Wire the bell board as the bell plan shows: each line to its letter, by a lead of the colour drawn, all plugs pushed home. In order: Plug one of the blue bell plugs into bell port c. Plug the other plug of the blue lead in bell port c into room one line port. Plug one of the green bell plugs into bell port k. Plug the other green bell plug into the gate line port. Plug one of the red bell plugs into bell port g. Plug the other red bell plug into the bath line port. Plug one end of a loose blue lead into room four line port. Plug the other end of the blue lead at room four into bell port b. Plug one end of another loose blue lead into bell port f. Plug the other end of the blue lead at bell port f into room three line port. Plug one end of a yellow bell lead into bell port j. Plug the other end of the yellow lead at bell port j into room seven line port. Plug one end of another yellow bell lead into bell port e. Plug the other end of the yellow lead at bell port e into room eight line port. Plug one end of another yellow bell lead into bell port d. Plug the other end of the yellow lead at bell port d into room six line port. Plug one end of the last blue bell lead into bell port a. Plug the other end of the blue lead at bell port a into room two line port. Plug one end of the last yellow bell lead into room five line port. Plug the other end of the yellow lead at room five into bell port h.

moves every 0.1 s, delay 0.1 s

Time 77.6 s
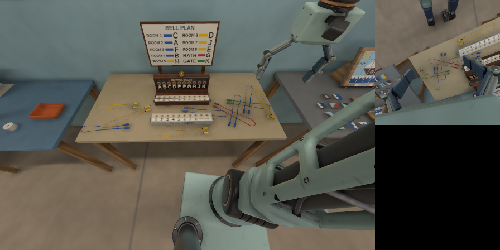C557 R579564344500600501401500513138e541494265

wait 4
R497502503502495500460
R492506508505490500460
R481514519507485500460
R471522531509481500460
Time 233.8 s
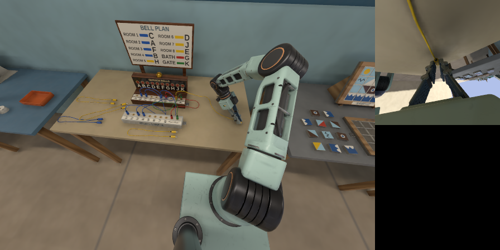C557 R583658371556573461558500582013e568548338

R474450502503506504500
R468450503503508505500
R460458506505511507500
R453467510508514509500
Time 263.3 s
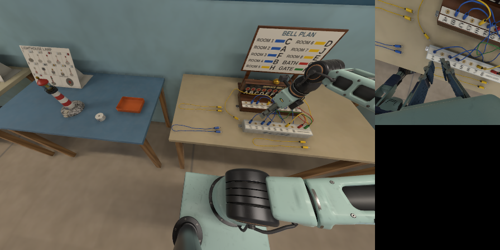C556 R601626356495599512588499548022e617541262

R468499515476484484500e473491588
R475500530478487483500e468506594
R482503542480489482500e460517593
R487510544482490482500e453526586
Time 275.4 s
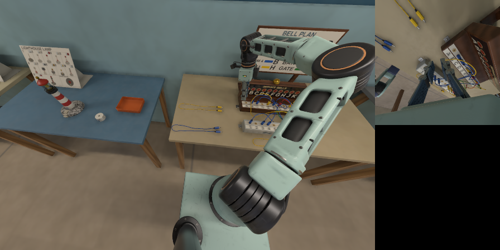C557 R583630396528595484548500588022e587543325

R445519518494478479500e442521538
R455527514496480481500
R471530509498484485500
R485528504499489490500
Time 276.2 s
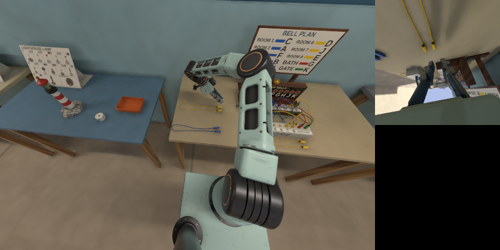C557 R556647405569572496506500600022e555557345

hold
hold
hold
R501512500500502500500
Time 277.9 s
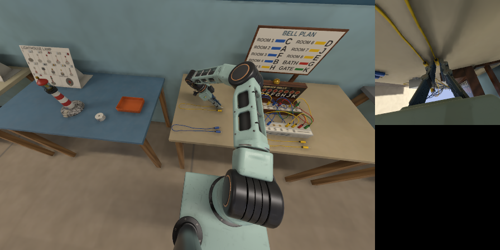C557 R556663405568573491513500599013e552568349

hold
hold
hold
R501488500
R503475500
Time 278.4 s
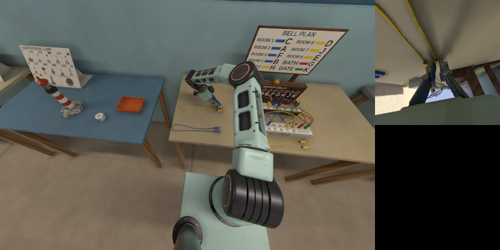C557 R556662405568573491512500599013e552568349

R512461500500502502500
R523451500501505504500e525470486
R531447499501508508500
R538448498502511510500
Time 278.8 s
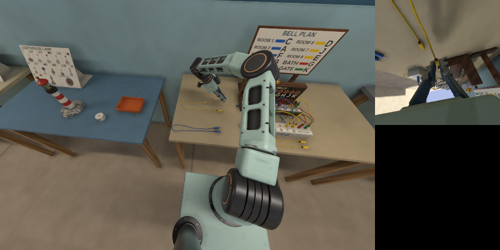C557 R563644405564576490517499599013e558557345

R541459496504516515500
R544471494506521520500
R544483493509523522500
R540492492511524521500
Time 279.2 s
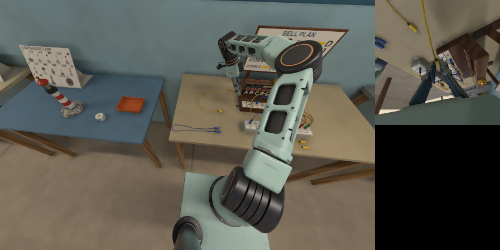C557 R581628403539591483542499591013e575547334

R537495492513524520500
R537495492515524519500
R536496490517524518500
R535497490519524516500
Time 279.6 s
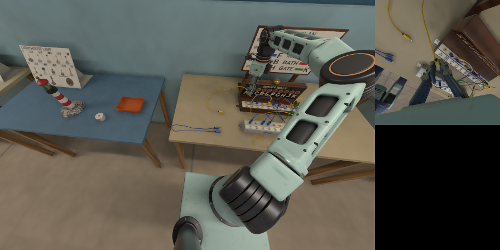C557 R598625399506600495572500570013e595544319

R536498490520524514500
R534499491521523513500e534502439
R533500491522524511500e529503436
R533501491523524508500
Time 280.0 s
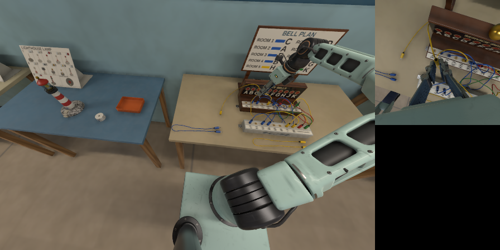C557 R613625395489596527592500539013e612543294

R532503492524524506500
R529506493524523504500
R524518494521520502500
R516531495517516500500
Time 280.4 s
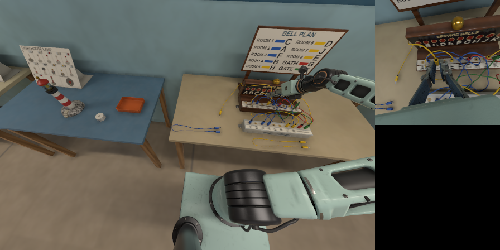C556 R627627392498579561600500504013e618543269

R506541498511511500500
R499541501506506500500e473473553
R500530508503504499500e477483553
R503515517e487497537
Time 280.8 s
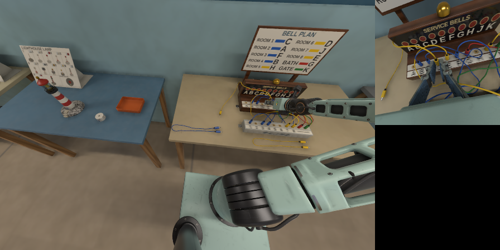C557 R630643391507568573599501489013e612534277

R504507520e496505524
R502503520e500508515
R501500513e500504509
Re499501504
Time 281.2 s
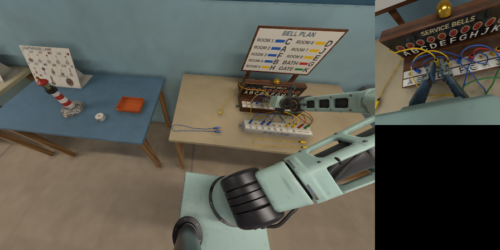C557 R631646400508568573599500488013e609536288

Re499499501
Re500500500
hold
hold
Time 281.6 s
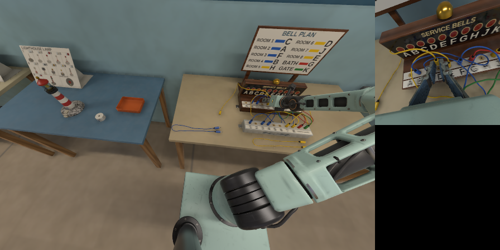C557 R631646400509568573599500488013e609536289

hold
hold
hold
hold
hold
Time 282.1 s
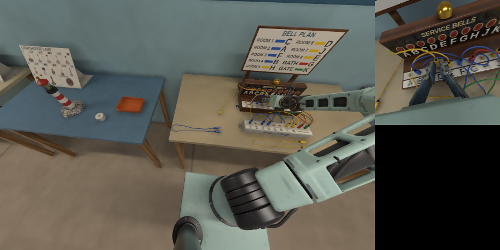C557 R631646400509568573599500488013e609536289

R498502496501501500500e497497502
R497504493502501500500e494495504
R499503495
R500503499
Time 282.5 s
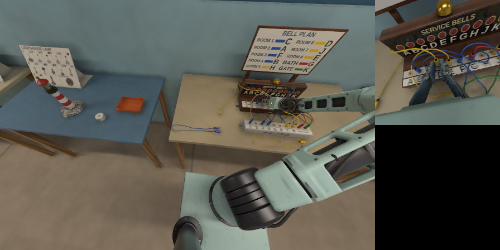C557 R630647398509567574599500487013e608535290

R500504500
R500504501
R499504501
R500504501
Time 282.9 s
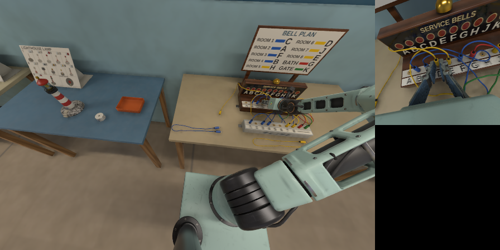C557 R630648398509567574599500487013e608535291

R500504501
R500505500
hold
hold
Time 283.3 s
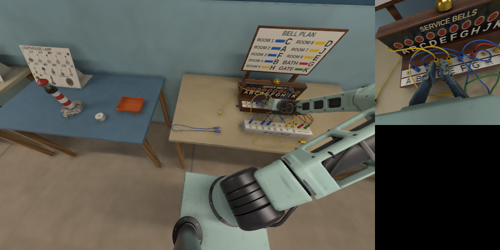C556 R630649399510566574599500487013e608536293

hold
R500506499
R500509499
R500512499
R500513498
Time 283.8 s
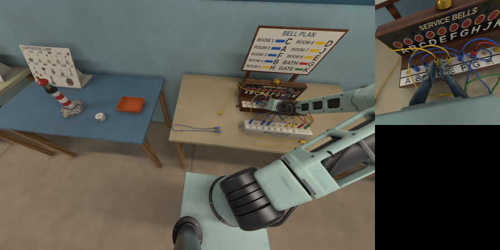C556 R630650399510566575599500487013e608536293

R500513498
hold
R499505499
R500503499
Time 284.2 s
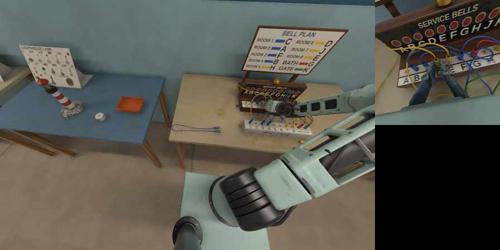C556 R630652399510565575599500487013e608537295

hold
hold
R500503499499500500510
hold
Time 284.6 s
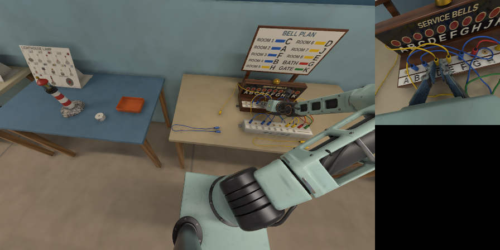C556 R630652399510566574599500487013e608537294

hold
hold
R499501499
R498495492
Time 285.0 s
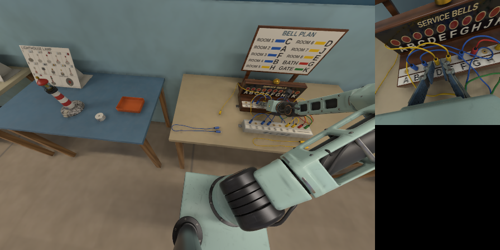C556 R630652398510567574599500487022e607537294

R498487483
R498475477500497500500
R495473474499494501500e518498442
R493482481499492502500
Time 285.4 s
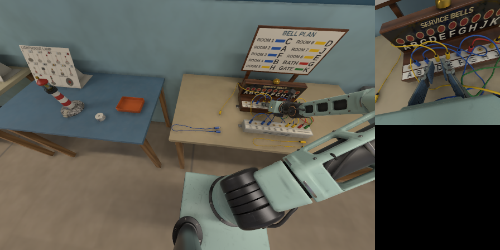C557 R629646392508567574599500489023e607532287

R500484491500492500500e543556424
R508481496501493498500e534563435
R504482495501492499500
R502485494501491500500
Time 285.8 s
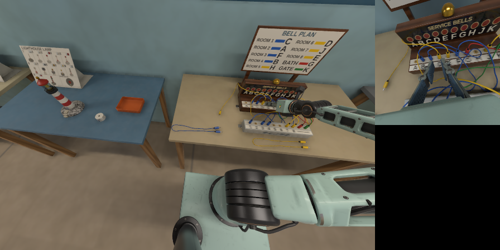C557 R628639386501568573600499500023e621548259

R501487495500491501500
R499489495500491501500
R497489494499484500500
R494488491498473499500
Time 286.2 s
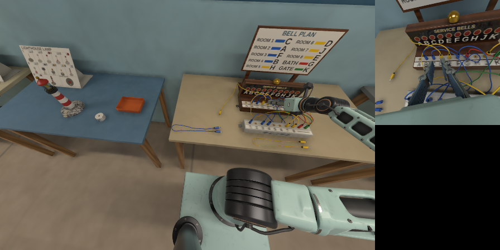C557 R629633383491568572599500513023e625564248

R491491491498467499500
R487495492498466500500
R485498494498466499500
R485500495498465499500
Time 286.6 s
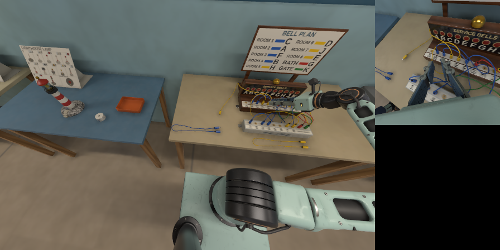C557 R625628379462571560584500554023e628580253

R486501495498466498500
R485500495498466498500
R484499495498467497500
R484499496498466497500
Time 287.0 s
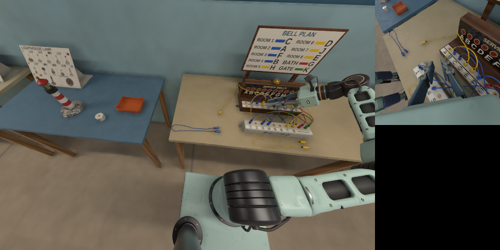C557 R619628377439572532546500589023e628583273

R484500497499466496500
R483500498499466496500
R483499498499466495500
R483499499500466494500e476485546
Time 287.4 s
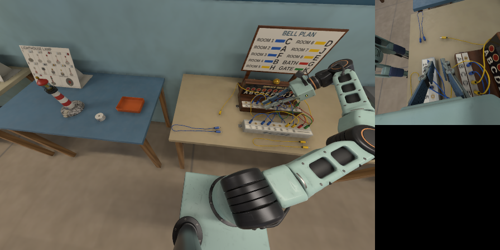C557 R612627375434575499497499600023e621580296

R482500500501466494500e475478540
R482499502502466494500e474474534
R482498503503467494500e477478526
R482499503504467494500e480479518
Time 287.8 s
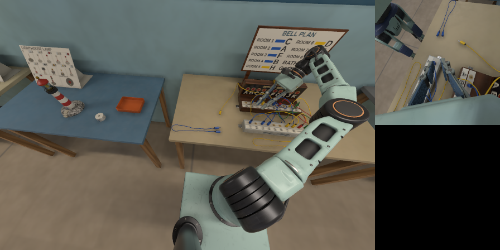C557 R604627375448580470448499586023e611572313

R482499503505467494500e483478514
R482499504507468494500
R483499506508468495500
R482499506509468497500
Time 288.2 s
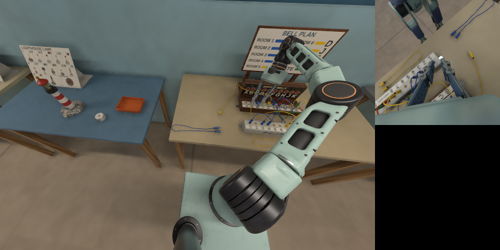C557 R597626376474586457414500551023e604563319

R482499507510468498500
R483499507511468498500
R483499508511469500500
R483500507510469502500e509503490
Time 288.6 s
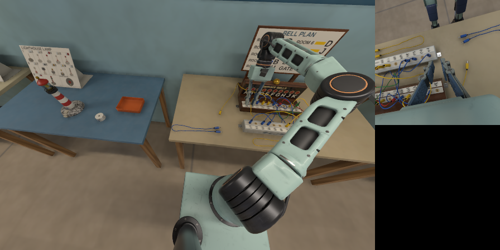C557 R589626379499593463400500504023e603557318

R486500506508474502500e518541495
R491500504507483502500e518567502
R497500502504494501500e509552503
R500501499
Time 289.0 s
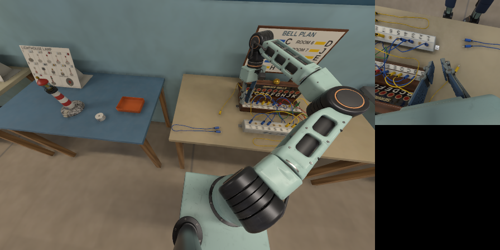C557 R582626382508597478406500465023e608570316

R500501499499500500500
hold
hold
hold
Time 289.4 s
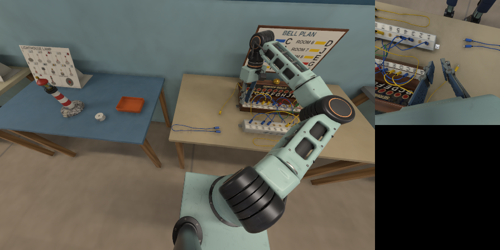C557 R582626381508597478407500464023e609575317

R498499500501506500503e500495500
R496499501502512501500e502489496
R494499502503520501500e502476492
R492499503504527501500e501469490
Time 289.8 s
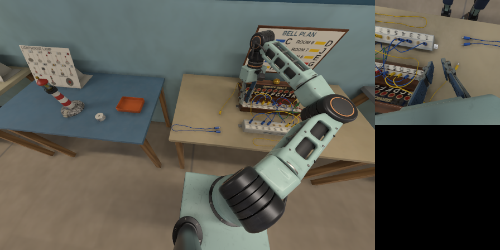C557 R582626382506598479404500473026e609574316

R490498503505531500500e501468487
R490497502505532500500e502477488
R490497502505532500500
R490498502505532500500
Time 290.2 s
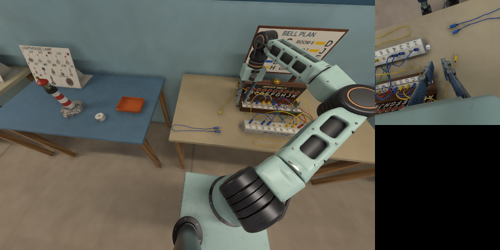C557 R577625383498599485401501517026e609561312

R490498502505532499500
R489498502504531498500
R488498502504532497500
R488498502504532497500
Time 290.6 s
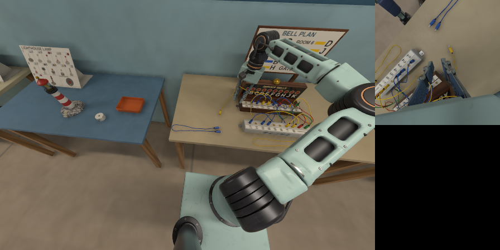C557 R573624384495600493421500561026e611557308

R488498501503532497500e496488498
R489498501502532496500e493488502
R488499502502532495500
R488499502502532495500
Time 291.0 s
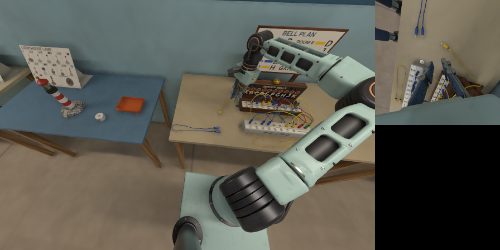C557 R568623384500600499459501591026e608550307

R489500502501532495500
R490501502500532494500
R492503503499532494500
R492505503499532493500e481494518
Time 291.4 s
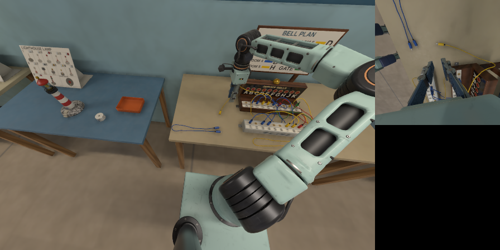C557 R563623385508600499506501600026e601543311

R494506504498531493500e480499521
R495507504497531493500e478501523
R496508505495531492500e477505525
R497509506494530493500
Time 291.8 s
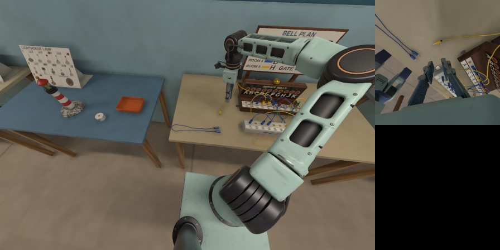C557 R560626387516598489552501585026e592542320

R498511506493531493500
R499512506493531493500
R499512507492530494500
R500512507491531496500
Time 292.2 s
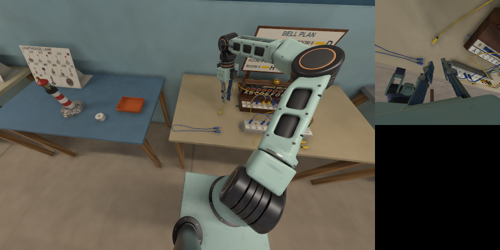C557 R559631389517594471585500552026e582548331

R501512507491531497500
R501513507491529498500
R501518507491528499500
R501524506492525500500
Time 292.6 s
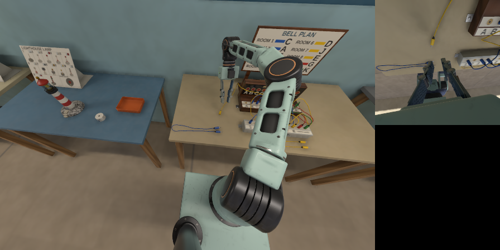C557 R559636393503588453600501508026e574561341

R501526504495516500500
R500524501498506500500
R500515500
hold
